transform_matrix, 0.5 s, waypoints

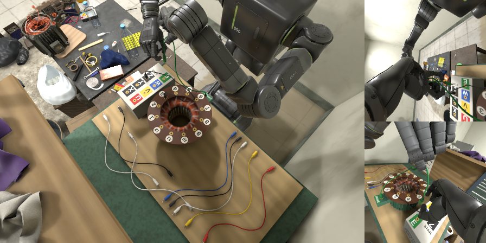R 424 -134 259, 3 45 -89, 83 49 28, 13, tips 17 27 107, 18 67 108, 6 43 74, -10 40 66, -22 39 60. L 403 -114 357, 27 -43 -86, 76 64 -8, 0, tips 18 -40 106, 19 -51 107, 7 -45 63, -10 -43 56, -22 -42 51. Base. Camera 687 294 832, -23 -29 -93, -74 67 -2
right matrix: -0.558 0.829 0.033 0.424 0.748 0.485 0.453 -0.134 0.359 0.277 -0.891 0.259; gripper: 0.013; thumb: 0.017 0.027 0.107; index: 0.018 0.067 0.108; middle: 0.006 0.043 0.074; ring: -0.010 0.040 0.066; little: -0.022 0.039 0.060
left matrix: -0.590 0.761 0.270 0.403 0.634 0.644 -0.428 -0.114 -0.500 -0.082 -0.862 0.357; gripper: 0.000; thumb: 0.018 -0.040 0.106; index: 0.019 -0.051 0.107; middle: 0.007 -0.045 0.063; ring: -0.010 -0.043 0.056; little: -0.022 -0.042 0.051
base: 0.000 0.000 0.000

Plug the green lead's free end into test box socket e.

right matrix: -0.558 0.829 0.033 0.420 0.745 0.483 0.460 -0.126 0.366 0.281 -0.887 0.259; index: 0.018 0.067 0.107; middle: 0.006 0.043 0.075; ring: -0.010 0.041 0.066
left matrix: -0.591 0.761 0.269 0.404 0.634 0.644 -0.428 -0.114 -0.499 -0.082 -0.863 0.357; thumb: 0.020 -0.057 0.094; index: 0.023 -0.035 0.095; middle: 0.007 -0.045 0.062; little: -0.021 -0.041 0.051
